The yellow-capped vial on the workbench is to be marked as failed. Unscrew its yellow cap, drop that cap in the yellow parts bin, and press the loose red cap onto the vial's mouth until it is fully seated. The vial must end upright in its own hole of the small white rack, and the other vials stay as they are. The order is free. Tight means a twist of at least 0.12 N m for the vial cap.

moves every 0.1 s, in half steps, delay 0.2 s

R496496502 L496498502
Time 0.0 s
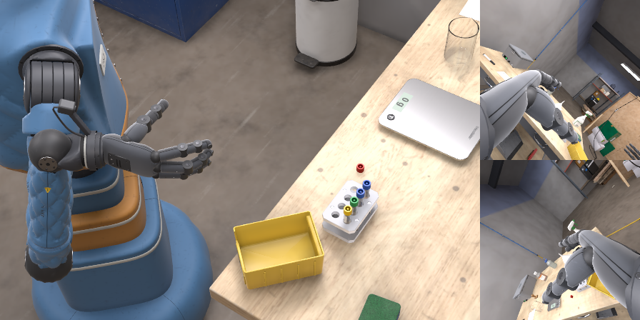C551 R460750469577505563563511423096t517487622i529606624m506607625r482607621e387820452 L469750621520507402402510481096t517513622i529394624m506393625r482393621e424827668

hold
R499498503
R504500503500498500500
R508502502e510502501
R513502502501496502500e517502502
R515504503502494504500e521500500
R519504506500494504500e520500498
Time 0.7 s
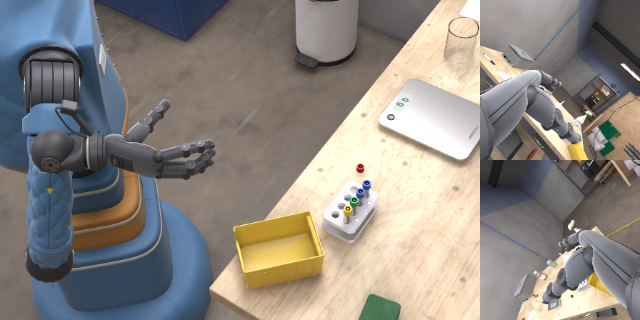C551 R461750469577505564563511423096t517487622i529606624m506607625r482607621e388820452 L469750621520507402402510481096t517513622i529394624m506393625r482393621e424827669

R524506507499494503500e523502501
R527506508499492503500e529502503
R531508511500490504500e531502503
R535508515501490506500e533498502
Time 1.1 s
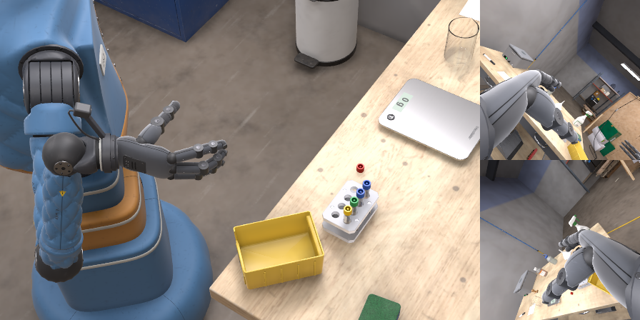C551 R467752470573507568567514427096t517487622i529606624m506607625r482607621e394821452 L469750621520508402402510481096t517513622i529394624m506393625r482393621e424827669

R539510517499490507500e538500502
R543512520497490506500e540498503
R546514523495488507500e540496503
R548514526495488507500e541492505
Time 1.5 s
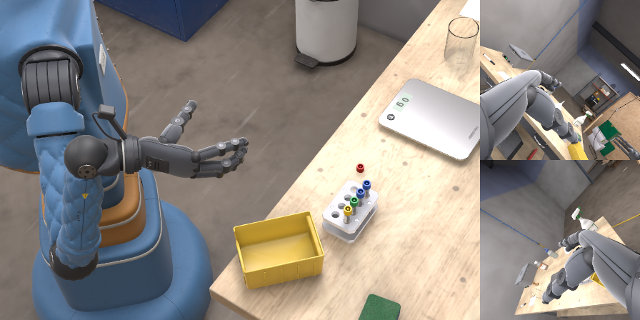C551 R476755473567511574572517433096t517487622i529606623m506607625r482607621e402820453 L469750621520507402402510481096t517513622i529394624m506393625r482393621e424827668

R549514532493488508500e544492506
R551514536491486509500e547488506
R552516538490486510500e547486506
R551518540488486511500e547484506
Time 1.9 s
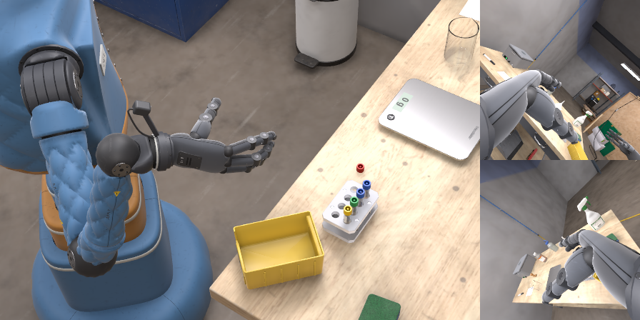C551 R487759479558518579577519439096t517487622i529606623m506607625r482607621e412818454 L469750621520508402402510481096t517513622i529394624m506393625r482393621e423827668

R551518543485486510500e547482506
R550518546485486510500e547480506
R548520547482488510500e544478506
R546522548481488510500e542474507
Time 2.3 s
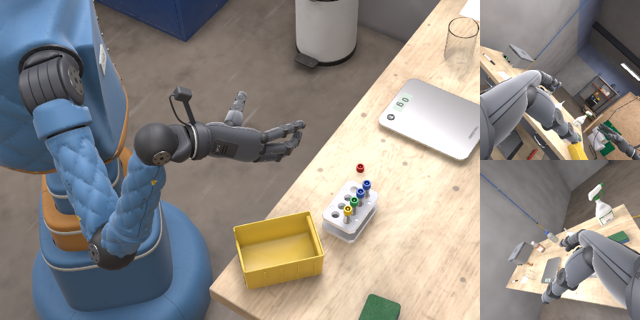C551 R499764488547531583582520447096t517487622i529606623m506607625r482607621e422814455 L469750621520508402402510481096t517513622i529394624m506393625r482393621e423827668

R545524546479490511500e543472508
R543524541476490511500e541470508
R539526538473490510500e538468507
R537528535473492510500
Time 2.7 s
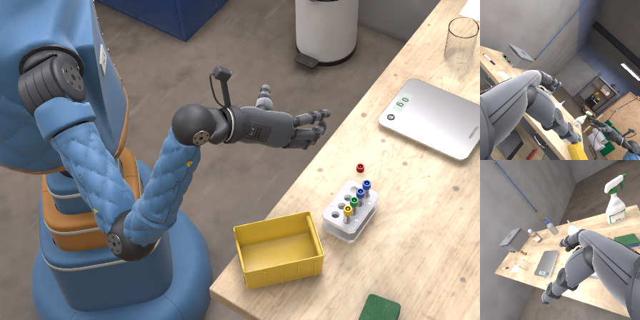C551 R508770497537545582585520451096t517487622i529606623m506607625r482607621e429810456 L469750621520508402402510481096t517513622i529394624m506393625r482393621e424827669

R534528529472492511500
R532528521472494511500e531464506
R529528516472496511500e524464503
R526528511471496509500e522466504
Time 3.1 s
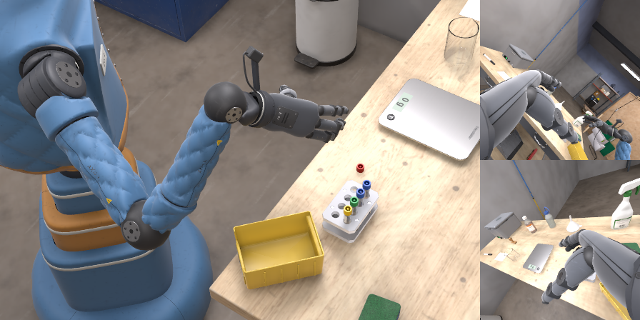C551 R517777504526563573587517453096t517487622i529606623m506607625r482607621e437803458 L469750621520507402402510481096t517513622i529394624m506393625r482393621e424827669

R524526503471498509500e523466505
R522526495471500509500e521466505
R519524490471500509500e519466506
R516522484471500509500e517468507
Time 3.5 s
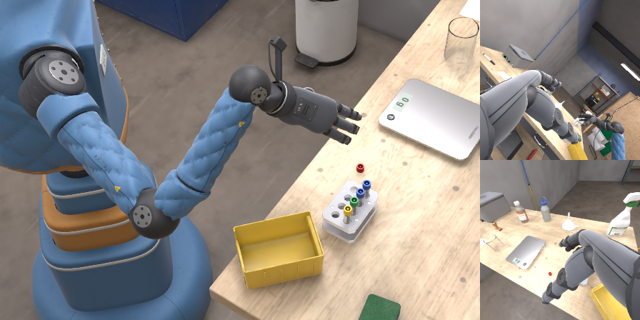C551 R524785505518580557587514453096t517487622i529606623m506607625r482607621e442795458 L469750621520507402402510481096t517513622i529394624m506393625r482393621e424827669

R515520481473502508500e514468504
R512518475474502507500e510470501
R512514471474502507500e507472501
R508512468475504509500e508474502
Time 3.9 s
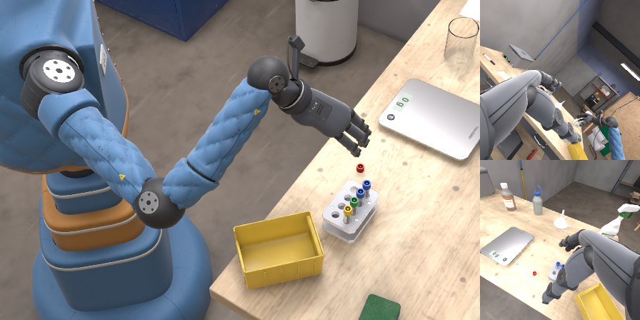C551 R528791500511592536586509449096t517487622i529606623m506607625r482607621e445786459 L469750622520507402402510481096t517513622i529394624m506393625r482393621e424827669

R505510468477504508500e509476504
R503508469481504506500e505480502
R503506469482504505500e505478502
R502504470482504505500e503482501
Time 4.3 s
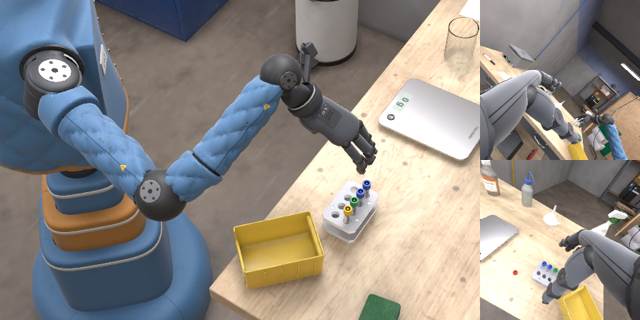C551 R530795493506598521584506446096t517487622i529606623m506607625r482607621e446782459 L469750622520507402402510481096t517513622i529394624m506393625r482393621e424827669

R501500472484504504500e504486503
R498500476487504505500e504488503
R497500479489504504500e504490503
R499500482492504502500e504490503
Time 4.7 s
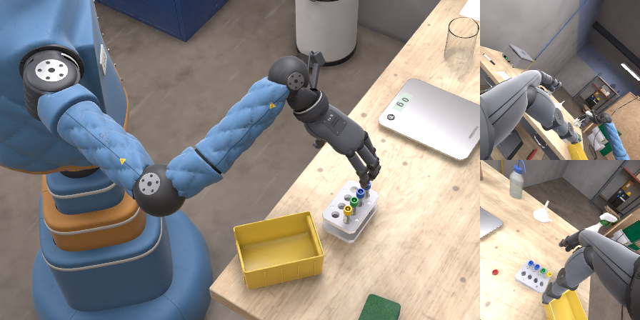C551 R531796486503600508582502443096t517487622i529606623m506607625r482607621e446778458 L469750621520507402402510481096t517513622i529394624m506393625r482393621e424827669

R498498488494502501500
R498496492
R496498497498500501500
R497498499498500501500
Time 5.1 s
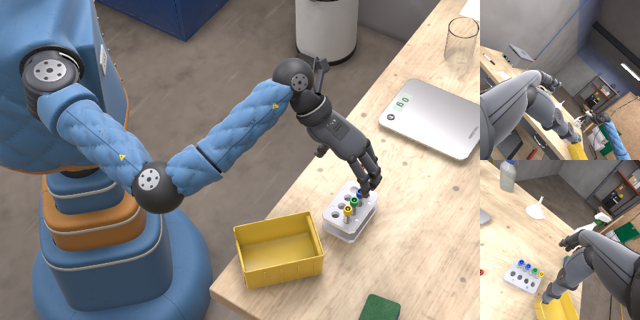C551 R531797481500600501581500441096t517487622i529606623m506607625r482607621e446775458 L469750621520507402402510481096t517513622i529394624m506393625r482393621e424827669

hold
hold
hold
hold
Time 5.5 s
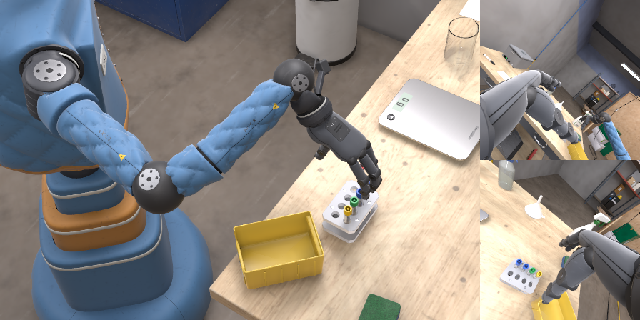C551 R531797481500600500581500441096t517487622i529606623m506607625r482607621e446775458 L469750621520508402402510481096t517513622i529394624m506393625r482393621e424827669

R496496502
R496494505
R495492503
R495494503
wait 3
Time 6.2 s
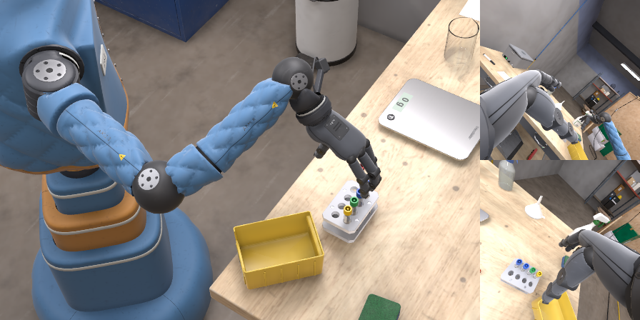C551 R531796481500600500581500441096t517487622i529606623m506607625r482607621e446775458 L469750622520507402402510481096t517513622i529394624m506393625r482393621e424827669

Rr500499500
Rr502482501
Rr504452490
Rr505439462
Rr503459451
Rr501484464
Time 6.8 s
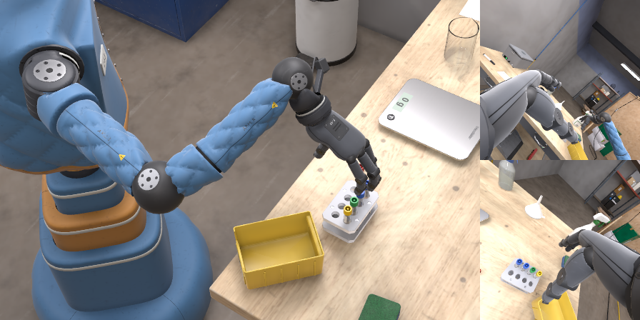C551 R531797481500600500581500441096t517487622i529606623m506607625r484582621e446775458 L469750621520507402402510481096t517513622i529394624m506393625r482393621e424827669

Rr500498482
Rr500500492
hold
Rr500500498 Lr500501500
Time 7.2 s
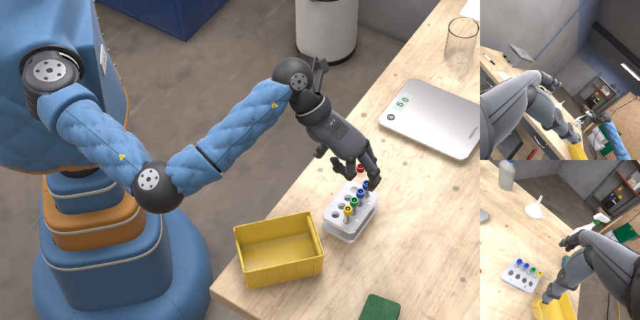C551 R531797481500600500581500441096t517487622i529606623m506607625r487540571e446775458 L469750621520507402402510481096t517513622i529394624m506393625r482393621e424827669

Lr502518501
Lr504547491
Lr505561462
Lr503543447
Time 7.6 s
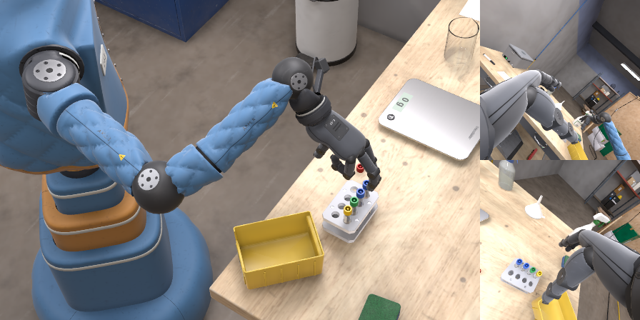C551 R531797481500600500581500441096t517487622i529606623m506607625r487540567e446775458 L469750621520507402402510481096t517513622i529394624m506393625r483406622e424827669

hold
hold
Lr500500495
Rt500502501i500498501m500498500 L498498501t500498501i500502501m500502500
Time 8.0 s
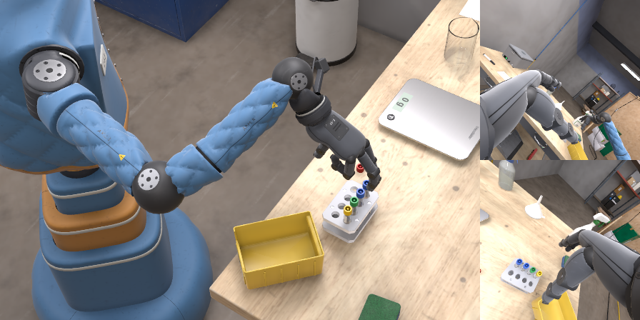C551 R531797481500600500581500441096t517487622i529606623m506607625r487540567e446775458 L469750621520507402402510481096t517513622i529394624m506393625r487460570e424827669

Rt500507502i499493501m500492500 L509506491t500493502i499507501m500508500
Rt500511502i499489501m500488500 L520518478t500489502i499511501m500512500e488512495
Rt500510501i499488500m500488500 L536530465499500503500t500490501i499512500m500512500e482516501
Rt500512500i499489500m500488500 L547540456t500488500i499511500m500512500e484520488
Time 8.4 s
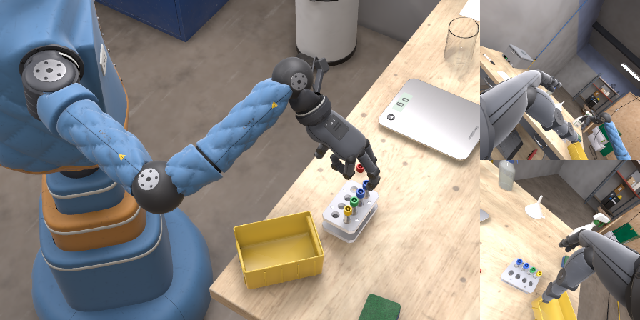C551 R531796481500600500581500441096t517490623i529602625m506604625r487540567e446775458 L470750621520507402402511481096t517510623i529398625m506396625r487460567e424827668

Rt500510500i499488500m500488500 L553546451499500503500t500490500i499512500m500512500e485518490
Rt500510500i499488500m500488500 L556550444t500490500i499512500m500512500e488512491
Rt500511500i499489500m500488500 L556550444501500502500t500489500i500504500m500505500e494506497
Rt500510500i500495500m500493500 L556550444500500504500i500504500m500505500e501504488
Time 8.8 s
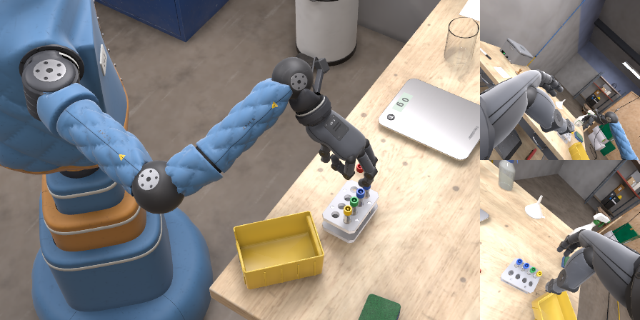C551 R531797481500600500581500441063t517506624i527584625m506585625r487540567e446775458 L482760609519508402402509481063t517494624i527416625m506415625r487460567e420831666

Rt500509500i500495500m500495500 L559550445t500497500i500504500e505498493
Rt500501500 L559548445499498503500t500501500i500502500m500501500e509496488
Rt500510498i499491499m500492498r500500498 L557548446t500498500i500502500m500502500e516490491
Rt500502500i500499500m500498500r500500501 L558548443499500503500t500488498i500506499m500506498r500500498e521484493
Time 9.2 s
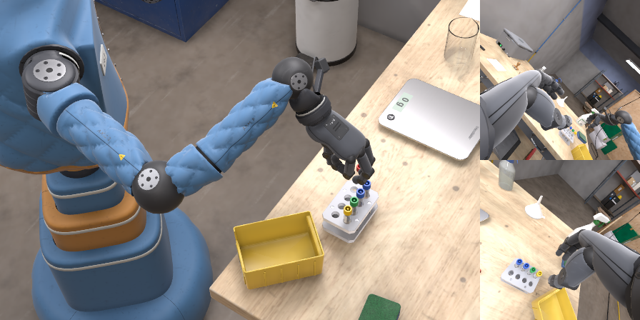C551 R531797481500600500581500441043t517517624i526576625m506576625r487540567e446775458 L493771598519508402402507482048t517486624i526421625m506421625r487460567e420832665

Rt500508499i500497500m500497500r500500499 L559550445500500504500t500499500i500501500m500501500r500499500e525480491
Rt500498500i500503500m500502501r500500501 L559548445t500502500i500498500r500500501e530474493
L557548446499498503500r500500501e536468494
Rm500502500 L558548448499498503500e536472478
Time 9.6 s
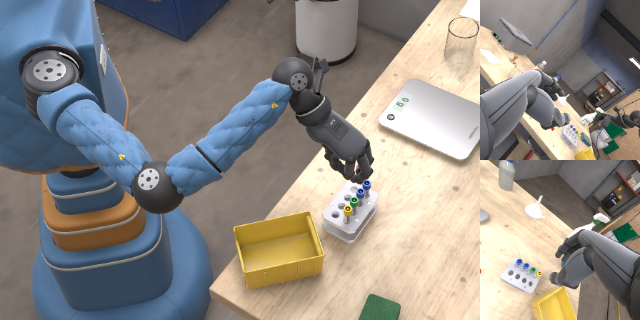C551 R531797481500600500581500441032t517523623i526571625m506571624r487540566e446775458 L508784584518509402402504482041t517481623i526425625m506424624r487459566e426827663

L560548447
L559546445499500503500
L552542449500500504500
L545534457
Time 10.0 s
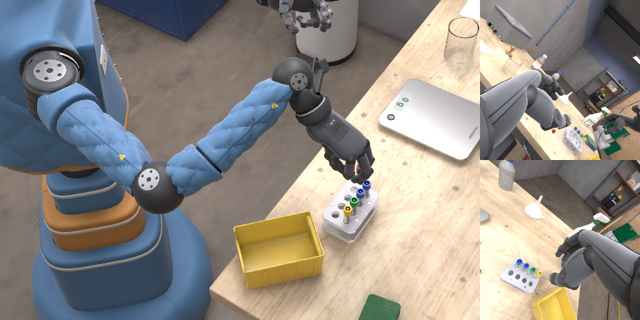C551 R531797481500600500581500441037t517520623i526574624m506573624r487540567e446775458 L520794573518509402402503482046t517484624i526422625m506422625r487460567e431824658

L534524470501498502500
L523516480
L510506490
L502498499
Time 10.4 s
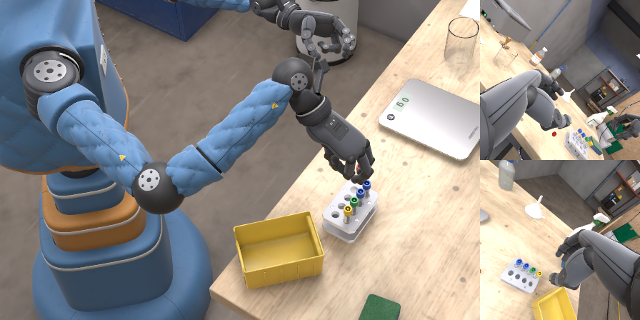C551 R531797481500600500581500441037t517520623i526574624m506573624r487540567e446775458 L530803563518510402402501482046t517484624i526422625m506422625r487460567e436819649

hold
hold
hold
hold
hold
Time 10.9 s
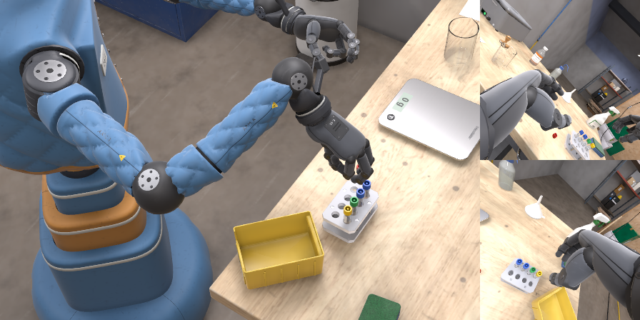C551 R531797481500600500581500441037t517520623i526574624m506573624r487540567e446775458 L532804561518510402402500482046t517484624i526422625m506422625r487460567e437818647

L494492501
hold
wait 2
R499502503e508512507 L496502502e500506496
R499516503e513544511 L496516502e494532481
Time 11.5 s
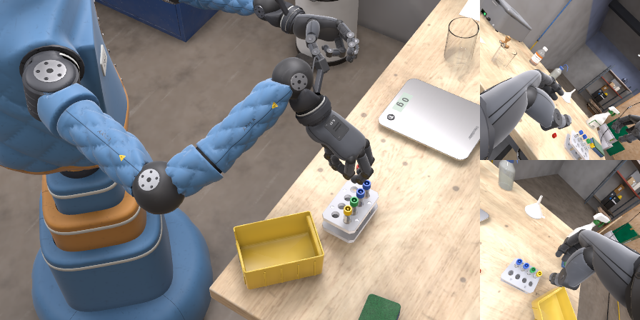C551 R531797481500600500581500441037t517520623i526574624m506573624r487540567e446775458 L532803561518510402402500482046t517484624i526422625m506422625r487460567e437818647

R499534503e518572516 L496536502e490558469
R498546501e518584516 L498548501499500503500e489568467
R498548501e518584516 L498548501e492566468
R496542500e518578516 L496540502e494562472
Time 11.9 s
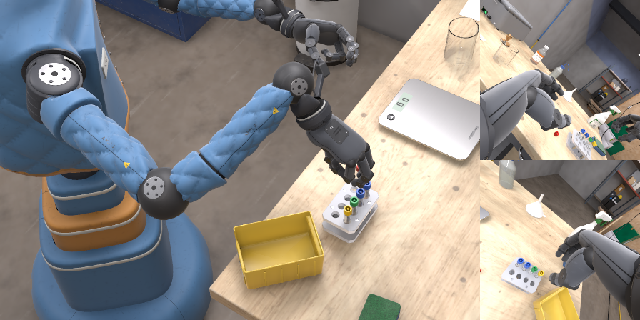C551 R531802481500600500581500441037t517520623i526574624m506573624r487540567e449789460 L532810561518510402402500482046t517484624i526422625m506422625r487460567e435829642

R495530503e519572519 L494530501e496558472
R495514503e523562522 L494514501499500498500e498548471
Re517536518 Le498524476
hold
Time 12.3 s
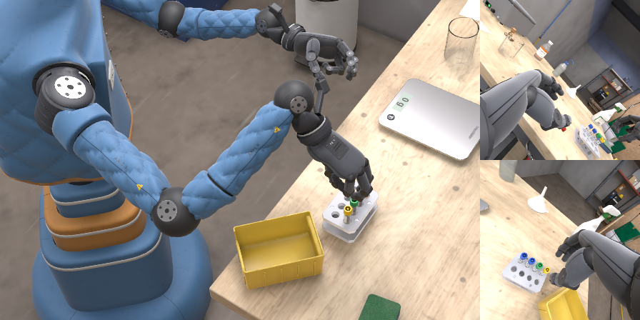C551 R531811481500600500581500441037t517520623i526574624m506573624r487540567e451801462 L532818561518510402402499482046t517484624i526422625m506422625r487460567e433840637

hold
hold
hold
R501516497
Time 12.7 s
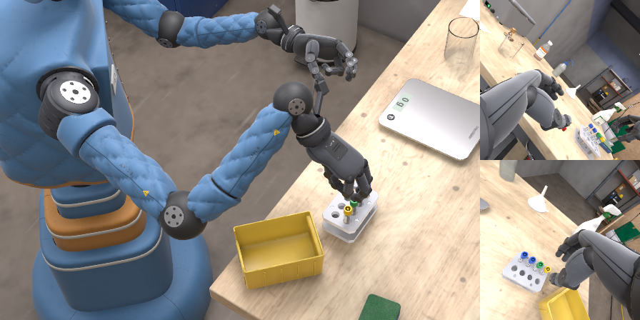C551 R531811481500600500581500441037t517520623i526574624m506573624r487540567e453806464 L532818561518510402402500482046t517484624i526422625m506422625r487460567e433843634

R502532495 L496496502
R502544495
R503548496
R503542496
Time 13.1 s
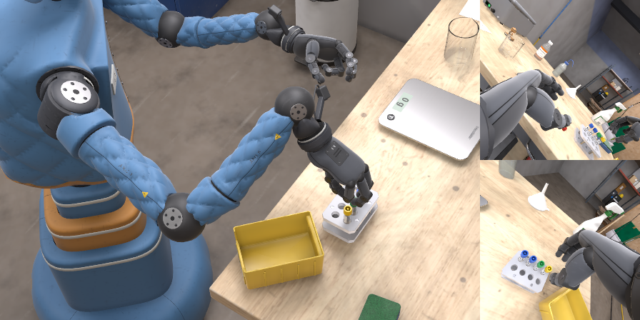C551 R531815480500600500581500441037t517520623i526574624m506573624r487540567e451807463 L532818561518510402402500482046t517484624i526422625m506422625r487460567e433843634

R501532497
R498526501
R498522501
R498512501
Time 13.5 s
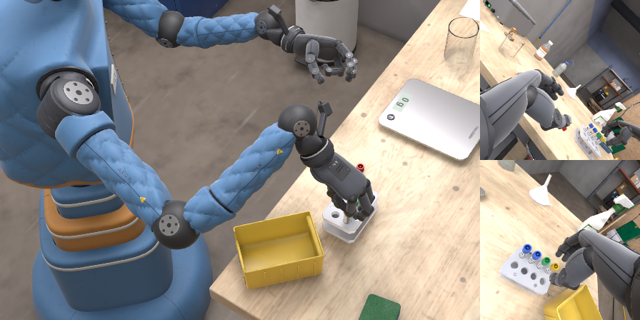C551 R532826479500600500581500441037t517520623i526574624m506573624r487540567e448812462 L532818561518510402402500482046t517484624i526422625m506422625r487460567e433843634

hold
R496496502
hold
R496496502t500502500i500498500m500498500
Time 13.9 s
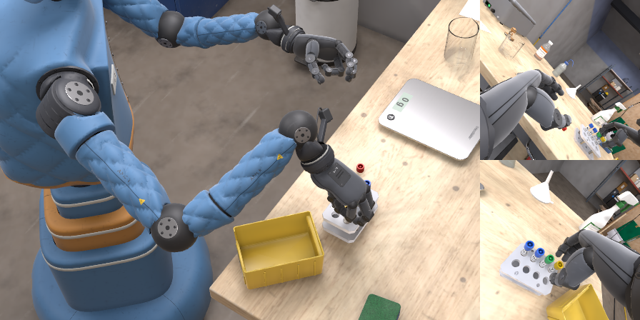C551 R533829479500600500581500441037t517520623i526574624m506573624r487540567e448813462 L532818561518510402402500482046t517484624i526422625m506422625r487460567e433843634

Rt500505500i500496500m500495500
Ri500496500
Rt500504500i500496500m500495500
Rt500503500i500496500m500495500
Rt500503500i500496500m500495500
